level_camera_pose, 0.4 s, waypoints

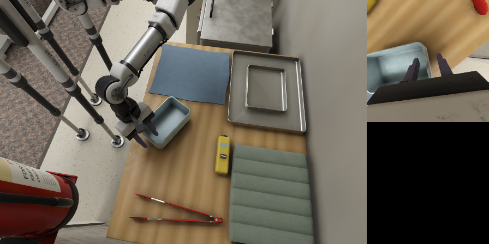R -114 668 243, 32 91 -27, -64 0 -77, 44. Camera 717, 0 91 41, 100 0 0
R471667311532591473436500423044

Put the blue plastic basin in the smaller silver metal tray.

R472667311532591473436500423000
